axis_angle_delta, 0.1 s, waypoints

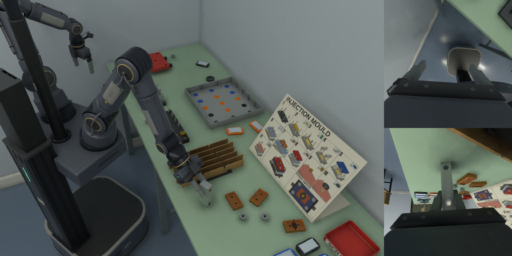R 111 -664 85, 0 -75 -66, 100 0 0, 26. L 330 259 160, 0 0 -100, 0 -100 0, 110. Base. Camera -502 -1065 1058, 59 44 -67, 60 -80 0

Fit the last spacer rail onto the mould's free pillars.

right position: 0.1 -0.1 1.6; rotation: 0.75 0.66 0.03 0.2; gripper: 0.1
left position: 0.0 0.0 0.0
base: 0.0 0.0 0.0
